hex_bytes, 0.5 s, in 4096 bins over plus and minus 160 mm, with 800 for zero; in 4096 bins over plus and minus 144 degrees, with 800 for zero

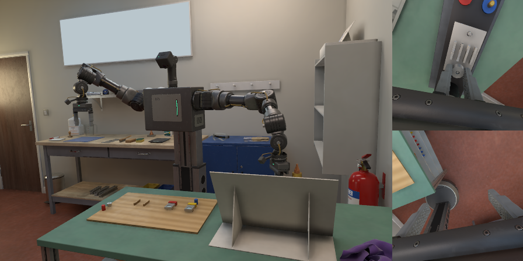R -660 167 1682, 0 100 0, -88 0 47, 110. L 350 440 1247, 0 100 0, -8 0 100, 22. Base. Camera 557, -1 14 99, 100 4 0

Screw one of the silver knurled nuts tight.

8008008008008008000008017F87FA8008007AEB1E800800800
